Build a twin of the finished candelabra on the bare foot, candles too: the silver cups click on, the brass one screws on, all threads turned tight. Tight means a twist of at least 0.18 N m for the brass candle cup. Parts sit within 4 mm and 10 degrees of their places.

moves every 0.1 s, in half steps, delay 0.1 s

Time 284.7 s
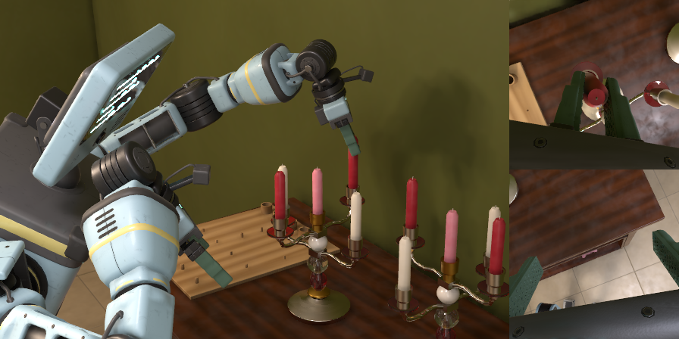C521 R477640520553582521536500407110e457638446 L546641641538593499498500400020e459619670

L500520500
L500516500
L500510500
hold
hold
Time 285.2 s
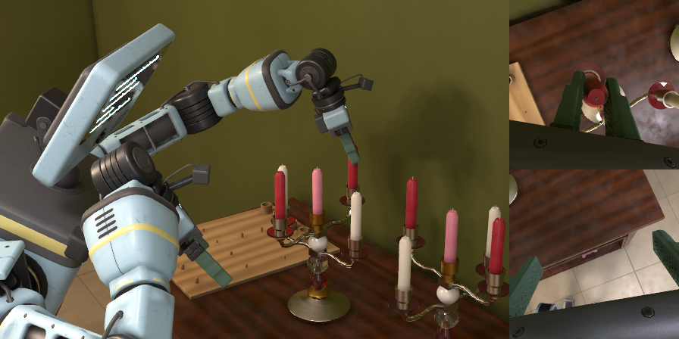C521 R477640520553582521536500407110e457638446 L546645642538593499498500400020e459622671

L500500500500500500517
hold
hold
hold
L500498500
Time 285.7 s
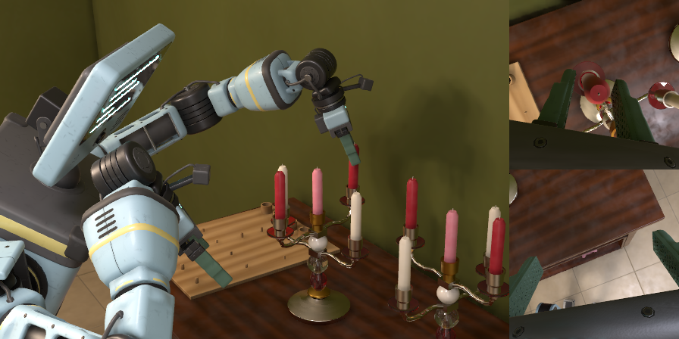C521 R477640520553582521536500407110e457638446 L546645642538593499498500400037e459622671

L500490500
L498476501500500500533
L490458514
L481446532
L465456559
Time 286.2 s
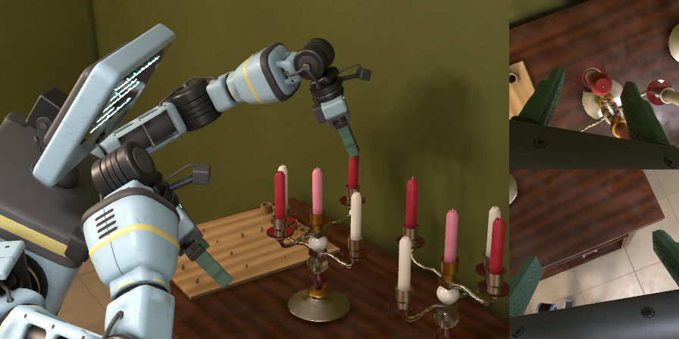C521 R477640520553582521536500407110e457638446 L545638644538593499498500400064e458619671

L454476576
L451488578e456500554
L458490569499500502500e458502544
L470492548e473502528
L482496528e483498516
